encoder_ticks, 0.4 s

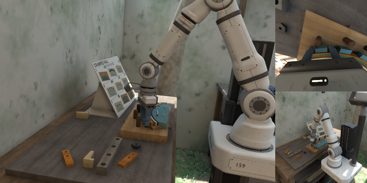R joints 97 22 125 0 32 -36, 9 -416 79, 0 -1 -100, -87 -48 0, 55. Torso joints 469. Base. Camera 963 -255 457, -95 -20 -25, -23 97 7
3151,2302,3473,2048,2412,1639,55,469,0,0,2048

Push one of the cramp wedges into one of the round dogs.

3140,2256,3456,2051,2480,1650,55,469,0,0,2048
